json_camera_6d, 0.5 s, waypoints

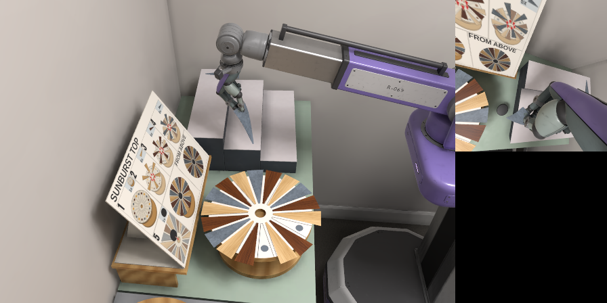R 37 -130 1291, 54 76 36, -62 7 78, 0, tips 15 42 121, 23 53 121, 6 52 123, -8 29 65, -17 31 57. Base. Camera 1109, -4 -72 -69
{"arm": {"position": [0.037, -0.130, 1.291], "rotation": [-0.572, 0.645, -0.506, -0.619, 0.066, 0.783], "gripper": 0.000, "thumb": [0.015, 0.042, 0.121], "index": [0.023, 0.053, 0.121], "middle": [0.006, 0.052, 0.123], "ring": [-0.008, 0.029, 0.065], "little": [-0.017, 0.031, 0.057]}, "base": [0.000, 0.000, 0.000]}

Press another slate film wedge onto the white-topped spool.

{"arm": {"position": [0.055, -0.047, 1.205], "rotation": [0.414, 0.685, -0.600, -0.787, 0.600, 0.143], "gripper": 0.000, "thumb": [0.016, 0.054, 0.116], "index": [0.022, 0.047, 0.119], "middle": [0.005, 0.044, 0.119], "ring": [-0.008, 0.029, 0.064], "little": [-0.016, 0.031, 0.058]}, "base": [0.000, 0.000, 0.000]}
